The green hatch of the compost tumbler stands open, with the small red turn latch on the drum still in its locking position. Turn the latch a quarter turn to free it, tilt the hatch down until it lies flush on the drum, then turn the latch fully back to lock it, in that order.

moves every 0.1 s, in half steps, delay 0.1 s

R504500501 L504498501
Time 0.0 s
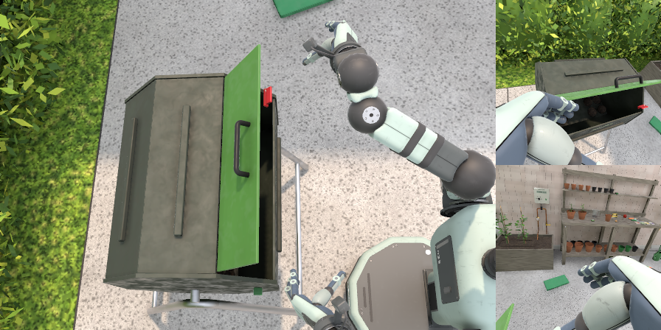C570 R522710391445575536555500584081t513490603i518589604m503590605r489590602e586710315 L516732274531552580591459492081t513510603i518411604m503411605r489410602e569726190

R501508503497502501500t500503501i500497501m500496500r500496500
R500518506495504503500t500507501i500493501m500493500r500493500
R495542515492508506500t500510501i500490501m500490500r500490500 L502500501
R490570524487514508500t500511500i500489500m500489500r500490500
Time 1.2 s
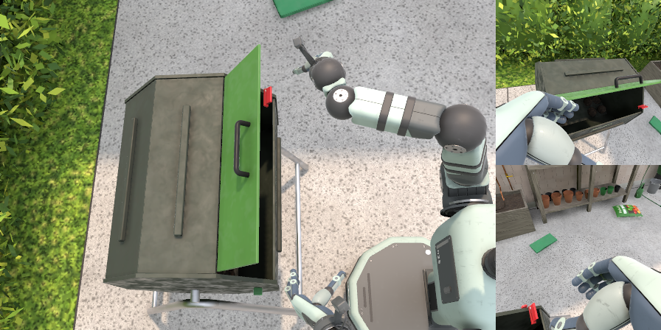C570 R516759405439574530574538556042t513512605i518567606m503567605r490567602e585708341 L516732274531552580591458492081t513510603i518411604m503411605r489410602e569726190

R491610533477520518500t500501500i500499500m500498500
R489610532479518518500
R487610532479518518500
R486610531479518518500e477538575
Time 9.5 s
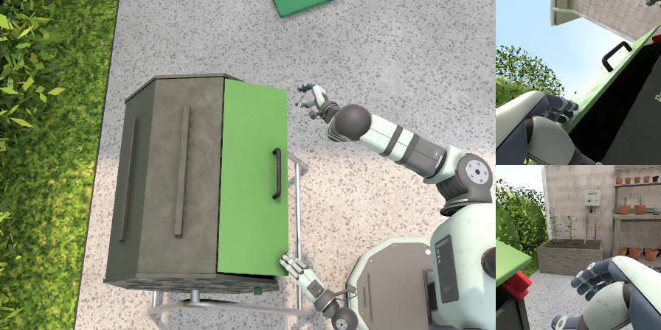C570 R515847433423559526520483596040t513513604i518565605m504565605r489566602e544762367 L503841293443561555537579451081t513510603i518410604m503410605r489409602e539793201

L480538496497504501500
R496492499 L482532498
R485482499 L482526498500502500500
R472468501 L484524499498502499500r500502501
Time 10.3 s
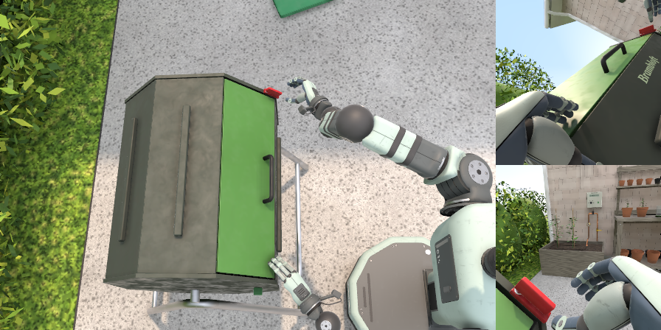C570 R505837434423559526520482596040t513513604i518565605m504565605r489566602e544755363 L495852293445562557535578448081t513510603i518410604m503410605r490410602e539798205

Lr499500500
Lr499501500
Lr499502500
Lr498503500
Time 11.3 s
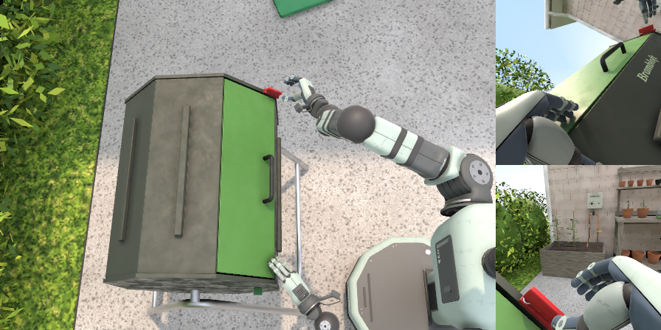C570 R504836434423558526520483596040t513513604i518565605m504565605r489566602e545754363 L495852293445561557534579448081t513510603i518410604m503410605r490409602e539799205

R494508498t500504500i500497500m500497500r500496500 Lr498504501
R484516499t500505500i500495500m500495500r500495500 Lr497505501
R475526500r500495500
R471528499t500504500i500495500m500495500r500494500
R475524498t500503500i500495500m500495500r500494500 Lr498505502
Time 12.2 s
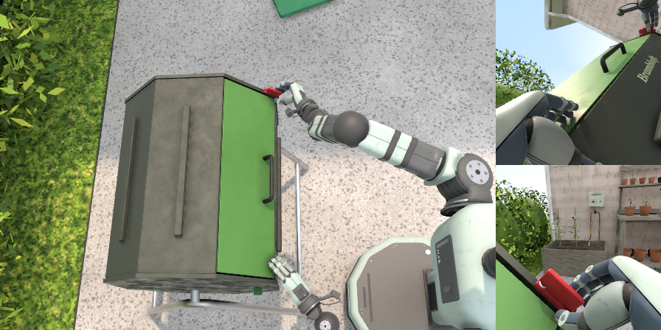C570 R497843434423558526520483596022t513521604i518555605m504555605r489554603e542763363 L495852293445561557534579448081t513510603i518410604m503410605r490409602e539799205

Rt500504500i500495500m500495500r500494500
R500498494492506504500t500504500i500500499m500499500r500494500 Lr498506502
R499498489481514506500t500504500i500501499r500494499
R497496482465524512500t500504500m500500499r500494499
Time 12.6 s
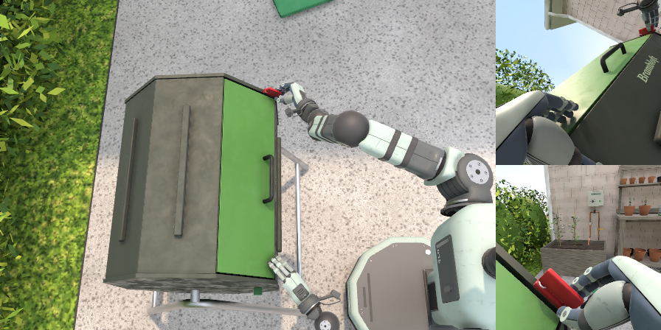C570 R497843434423558527523486596016t513525604i518553605m504553606r489547603e543761364 L495852293445561557534579448081t513510603i518410604m503410605r490410602e539799205

R495494475452536518500t500504500
R492492472443542521500t500504500i499500500r500498500
R490490472441544520500t500504500m500497499 L499502497499500497500
R487486475438546522500t500504500m500498499e533466528
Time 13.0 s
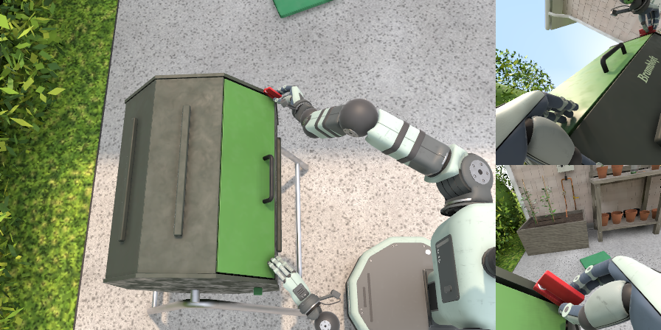C570 R496842430423558526546522586014t513530604i518555605m504556606r489542602e549752369 L495852293445561557534579448081t513510603i518410604m503410605r489410602e539799205

R485482476438546522500t499504500
R482480479438546522500t499504500i501500500
R480478483438546522500t500504500m499498499
R478476489437546524500t500502499i500497499m499497499r500508500 Lr499505501
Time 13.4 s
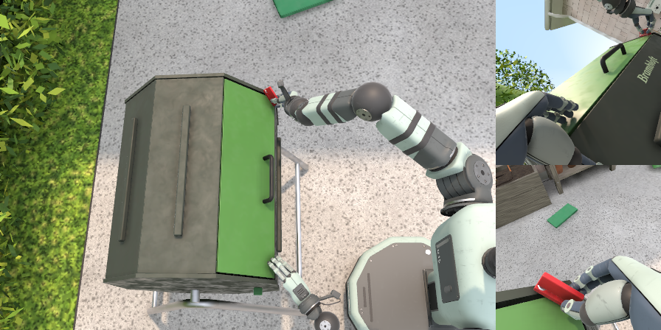C570 R494840427424559527563560548011t512534604i518556606m504558606r489542602e557747377 L495852293445561557534579448081t513510603i518410604m503410605r489410602e539799205

R479476493439544524500t501510496i500492498m500494498
R480478498444540522500t503520489i499486495m500490496
R481480500452536518500t504525485i499482494m501488496
R485484501466526514500i499483494
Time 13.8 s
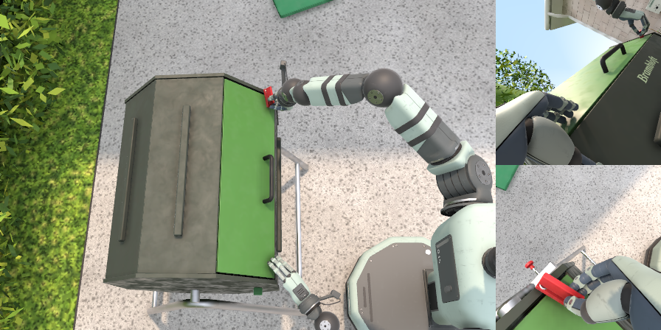C570 R490836426423559526561579499004t513539602i518554605m503557605r489550602e562751385 L495852293445561557534579448081t513510603i518410604m503410605r489410602e539799205

R491488501478516510500t504522487
R494492500490508505500
Rm500488495
hold
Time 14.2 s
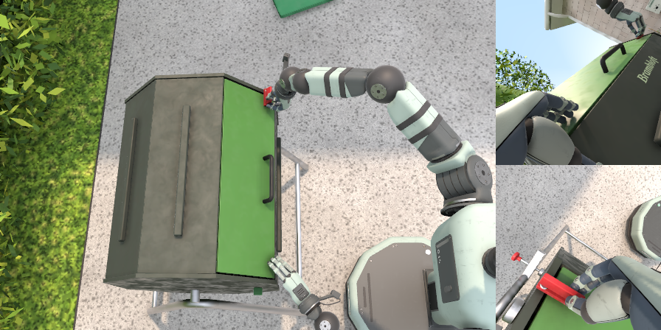C570 R490835426424560526557580482003t512540602i517554605m504557606r489550602e564752387 L495852293445561557534579448081t513510603i518410604m503410605r489410602e539799205

hold
R497496497508494501500t502512494i500491497m500494498 L503496497
R502500494513490498500t501500500i500499500m500500501 L512488496
R508494494511492499500t500499500i500501500r500501500 L525474494
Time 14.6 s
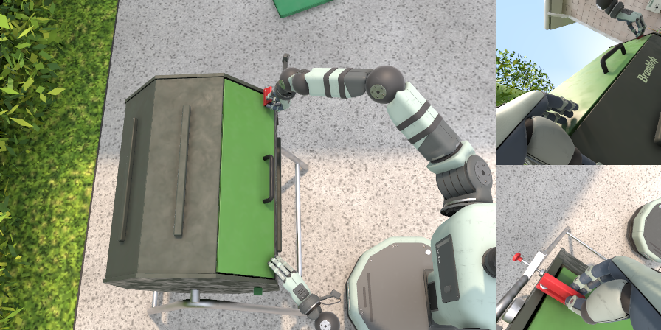C570 R490835426424559527558580487005t513539603i518554605m504557605r489550602e563751386 L496851293445562557534578448081t513510603i518410604m503410605r488414603e539798205

R516486495m500501500 L539462492500500500500r501499500
R531474495502498501500t499500500i500501500m500502500r500502500 L546454490r501496499
R546460494504496499500i500501500r500502500 L549452487e506476468
R560448490507494498500t500495500i500505500m500505500r500506500 L548450482
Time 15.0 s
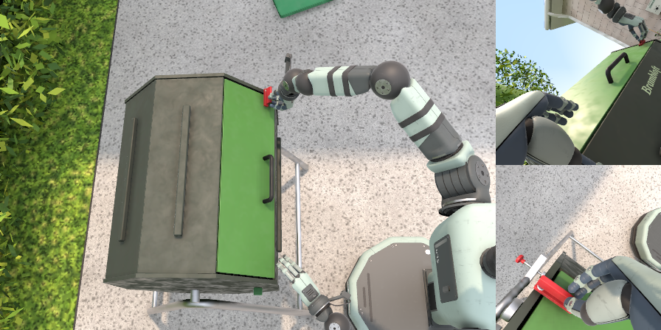C570 R495831426423558526558581491008t512537603i518556605m504559606r489552602e569746388 L504843291445562556535578448081t513511603i518410604m503410605r489411603e539793199

R570444487509494497500t500485501i500509500m500508500r500509500 L545454479
R570446485509494497500t500480501i500511500m500510499r500512500e558444496 L539460479
R566452486509494497500t500479501i500512500m500511499r500512500 L532466481
R550464489508496496500t501482501i500512500m500511500r500511500 L523474487
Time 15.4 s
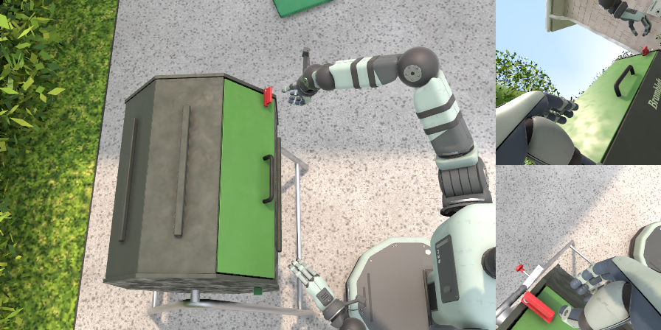C570 R509820423423558526560580499036t512520604i518568605m504569605r489564602e583734388 L512834287445562556534578448081t513511603i518410604m503410605r489411602e541788193

R534476492505496497500t501484500i500512500m499511500r500511500 L516484490
R516488495t500486500i500511500m499511500r500512500
Rt500487500i500509501m500511500r500512500 L503498497
Rt500488500i500508500m500510500r500510500
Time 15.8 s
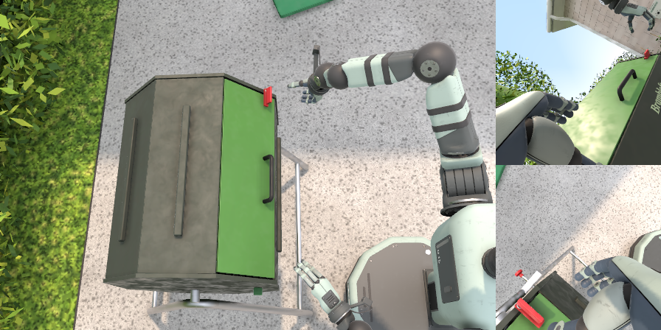C570 R513817422423558526561579502068t512502604i518582605m503583605r489578602e587731387 L514832286445562556534578448081t513511603i518410604m503410605r489411602e542787192

Rt500489499i500506499r500511500
R503496499t500492499i500504499r500509500
hold
L503498497
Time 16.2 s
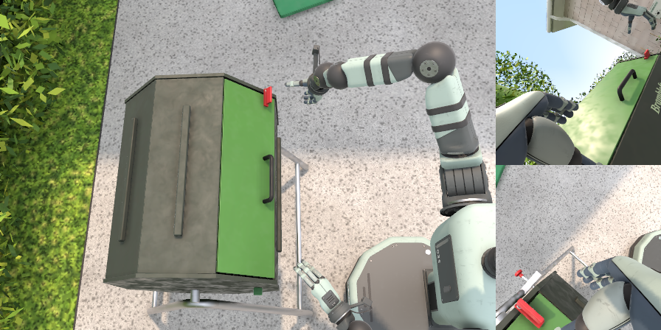C570 R513817423423558526561579502081t512490603i518588605m503589605r489590602e587731387 L514832286445562557534578448081t513511603i518410604m503410605r489411602e542787192

L502498494
L502498494
hold
L503500497
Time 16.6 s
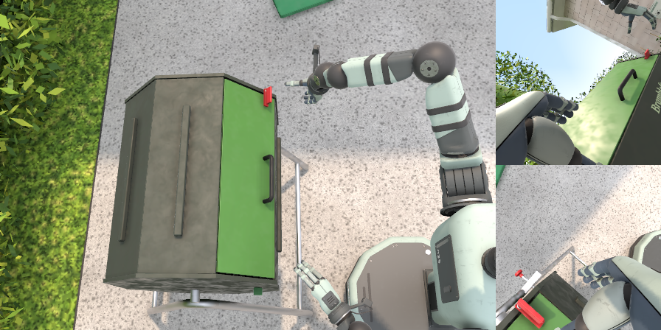C570 R513817423423558526561579502081t512490603i518589604m503589605r489590602e587731387 L514832285445562557534578448081t513511603i518410604m503410605r489411602e542787191

hold
hold
hold
hold
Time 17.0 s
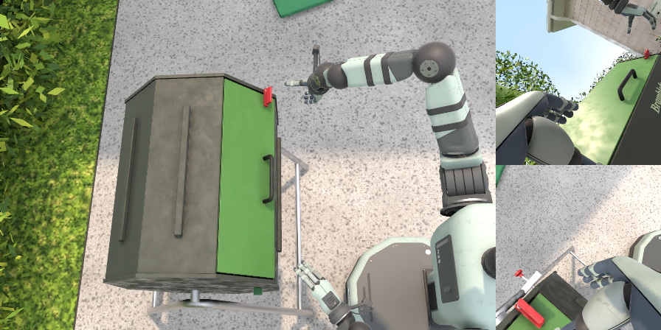C570 R513817423423558526561579502081t512490603i518589604m503589605r489590602e587731387 L514832285445562556534578448081t513511603i518410604m503410605r489411602e542787191

hold
hold
hold
hold
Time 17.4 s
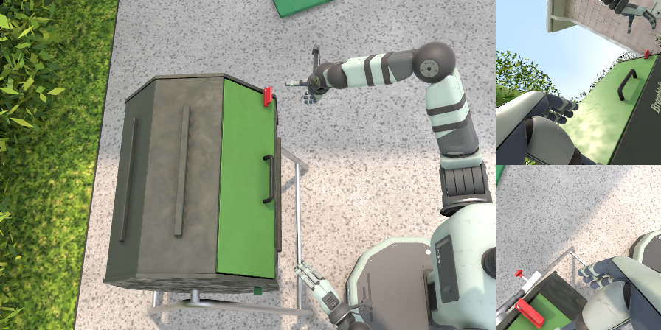C570 R513817423423558526561579502081t512490603i518589604m503589605r489590602e587731387 L514832285445562556534578448081t513511603i518410604m503410605r489411602e542787191

done
